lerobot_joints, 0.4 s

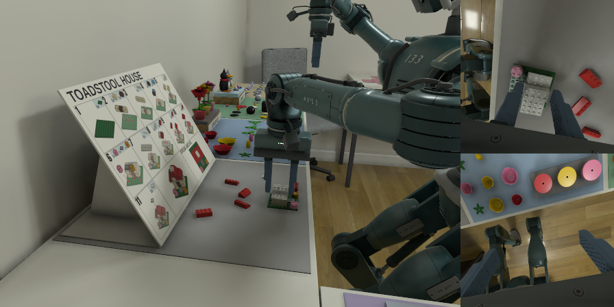R joints 134 53 -97 116 -54 104 -114, 330 -208 258, 0 0 -100, 0 -100 0, 110. L joints 92 64 -92 119 91 -89 144, 393 261 40, 0 -2 -100, 100 -1 0, 38. Torso joints 254. Base. Camera 367 942 363, 18 -92 -35, -98 -20 1
{"right_j1.pos": 133.6, "right_j2.pos": 53.2, "right_j3.pos": -96.6, "right_j4.pos": 116.4, "right_j5.pos": -53.6, "right_j6.pos": 103.5, "right_j7.pos": -113.9, "right_grip.pos": 100, "left_j1.pos": 91.8, "left_j2.pos": 63.8, "left_j3.pos": -91.8, "left_j4.pos": 118.7, "left_j5.pos": 91.2, "left_j6.pos": -88.6, "left_j7.pos": 144.2, "left_grip.pos": 34, "t1.pos": 253.6, "forward.pos": 0.0, "left.pos": 0.0, "turn_left.pos": 0.0}

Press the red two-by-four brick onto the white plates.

{"right_j1.pos": 133.6, "right_j2.pos": 53.3, "right_j3.pos": -96.7, "right_j4.pos": 116.5, "right_j5.pos": -53.6, "right_j6.pos": 103.4, "right_j7.pos": -113.9, "right_grip.pos": 100, "left_j1.pos": 92.1, "left_j2.pos": 64.0, "left_j3.pos": -91.4, "left_j4.pos": 118.7, "left_j5.pos": 91.7, "left_j6.pos": -88.9, "left_j7.pos": 144.0, "left_grip.pos": 41, "t1.pos": 254.3, "forward.pos": 0.0, "left.pos": 0.2, "turn_left.pos": 0.0}
